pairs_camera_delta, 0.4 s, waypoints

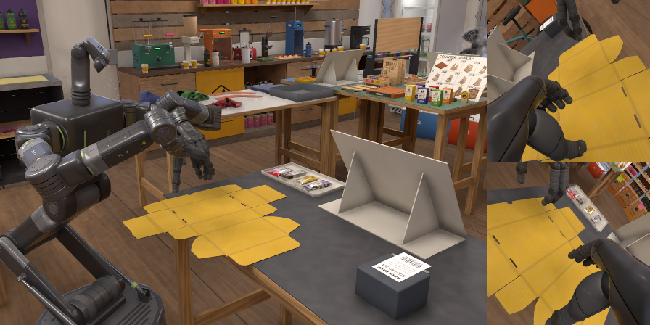R -156 55 1292, 3 93 35, 57 -31 76, 96, tips 15 -10 124, 21 102 125, 4 105 125, -13 105 122, -28 103 103. L -178 2 1508, 8 96 26, -70 -14 70, 60, tips 15 -9 125, 21 -84 125, 4 -84 125, -12 -85 121, -28 -87 109. Base. Camera 643, -2 -95 -32

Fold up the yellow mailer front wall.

R: position x=+0 y=+0 z=+0 rotation rx=+0.0 ry=+0.0 rz=+0.1 thumb thumb_x=+0 thumb_y=+0 thumb_z=+0 index index_x=+0 index_y=+2 index_z=+0 middle middle_x=+0 middle_y=+0 middle_z=+0 little little_x=+0 little_y=+0 little_z=+0 | L: position x=+0 y=+0 z=+0 grip=-1 thumb thumb_x=+0 thumb_y=-1 thumb_z=+0 index index_x=+0 index_y=+1 index_z=+0 middle middle_x=+0 middle_y=+1 middle_z=+0 ring ring_x=+0 ring_y=+1 ring_z=+0 little little_x=+0 little_y=+0 little_z=-1 | base forward=-1 left=+124 turn_left=-10.2
